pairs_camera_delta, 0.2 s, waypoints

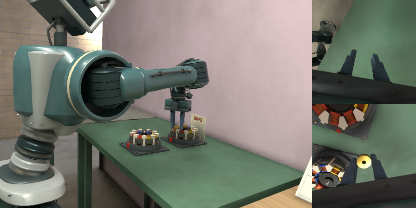R 95 100 1152, -3 99 16, 88 10 -46, 31. L -262 29 1347, -5 99 15, 57 -10 81, 35. Base. Camera 1206, 5 -99 -16

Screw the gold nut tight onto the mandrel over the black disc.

R: position x=-59 y=-7 z=+1 rotation rx=+0.4 ry=-17.1 rz=-2.4 grip=-31 | L: position x=+0 y=+0 z=+0 | base forward=+0 left=+0 turn_left=+0.0
